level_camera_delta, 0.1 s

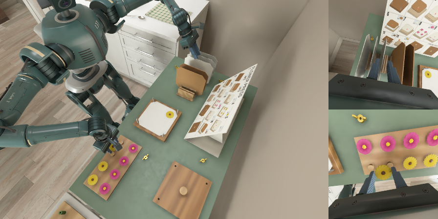R -251 761 265, 0 100 0, -42 0 -91, 45. L 173 629 736, 49 82 -29, -51 0 -86, 22. Base. Camera 1680, -1 85 52, 100 1 0

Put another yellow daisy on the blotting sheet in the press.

R528486536501502500496 L500501500500500500501 B500500500
